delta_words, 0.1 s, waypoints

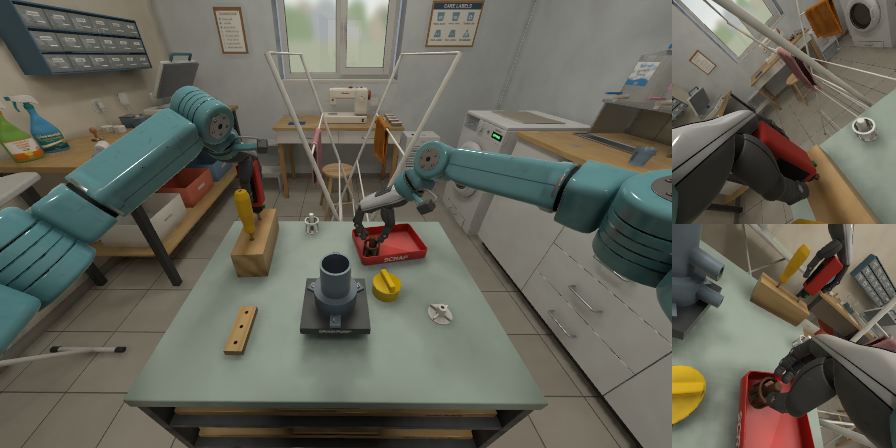R 89 357 460, 0 100 0, -91 0 42, 24, tips 15 27 124, 24 66 125, 7 66 125. L -203 268 527, 0 100 5, 6 5 -100, 62, tips 15 -8 125, 24 -85 126, 6 -85 125. Base. Head 0 35. Camera 1284, 0 57 82, 100 0 0

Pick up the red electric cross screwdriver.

R up 1 open 1t500500500i500500500m500500500 L up 1 cw 1 close 11t500495500i500507500m500507500 B500500500 E499501
